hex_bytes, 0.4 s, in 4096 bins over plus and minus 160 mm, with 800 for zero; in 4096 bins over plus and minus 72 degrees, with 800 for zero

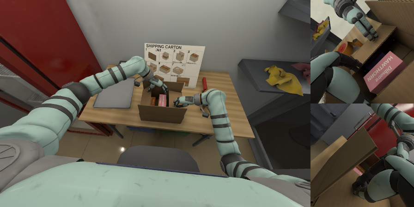R 125 520 317, -36 93 9, -90 -37 24, 0, tips 10 35 104, 18 40 105, 3 42 105. L 13 493 407, 0 100 0, -100 0 9, 81, tips 12 18 100, 18 -89 104, 3 -89 105. Base. Camera 644, 0 84 55, 100 0 0

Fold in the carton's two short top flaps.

7FD7DA86B800800800FFF85299D6FA7D26F17508097707AE8016B0A188008008000008037B980D800800800800800800800800800
